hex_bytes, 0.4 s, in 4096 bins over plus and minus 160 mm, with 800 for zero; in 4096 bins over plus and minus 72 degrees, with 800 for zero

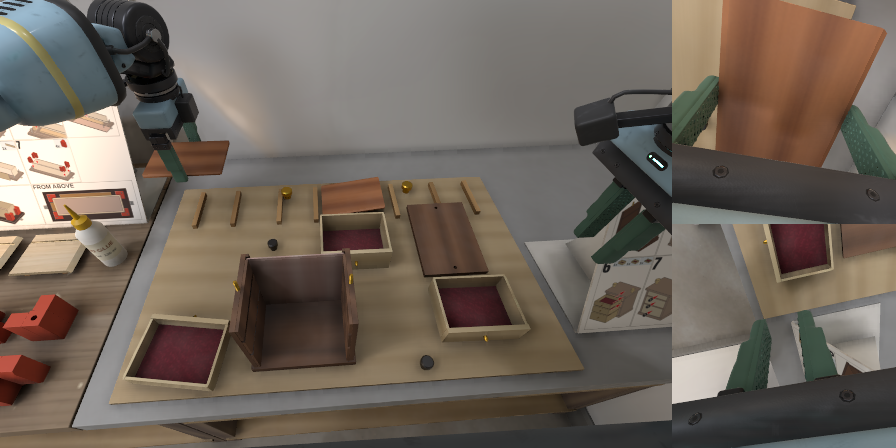R 282 264 198, 0 100 -1, -6 1 100, 24. L -277 359 466, 0 100 0, -6 0 100, 99. Base. Head -3 50. Camera 520, 0 77 64, 100 0 0

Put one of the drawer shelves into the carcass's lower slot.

800800800800800800C8069955462F80080080022E800800800800800
